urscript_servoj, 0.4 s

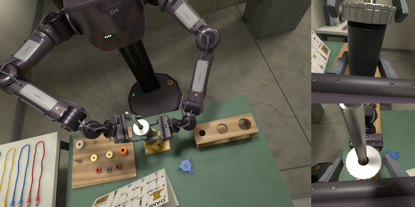R joints 102 40 -117 92 -27 34 -112, 547 -26 1019, 0 74 -67, 100 1 0, 88. L joints 64 30 -102 63 4 59 -119, 548 -25 929, -10 -99 -10, -100 10 0, 60. Torso joints 764. Base. Camera 816 132 1745, -44 -8 -89, 25 95 -21
servoj([1.7791, 0.6922, -2.0372, 1.5992, -0.4690, 0.5926, -1.9607]) # right
rq_move(50) # right
servoj([1.1163, 0.5206, -1.7760, 1.0984, 0.0749, 1.0269, -2.0793]) # left
rq_move(116) # left
set_torso([0.764])
set_base([0.000, 0.000, 0.0000])

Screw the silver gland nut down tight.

servoj([1.8269, 0.1850, -2.3860, 0.9928, -0.4294, 1.4153, -2.4801]) # right
servoj([1.1163, 0.5209, -1.7752, 1.1040, 0.0742, 1.0227, -2.0778]) # left
rq_move(140) # left
set_base([0.000, 0.000, -0.0003])
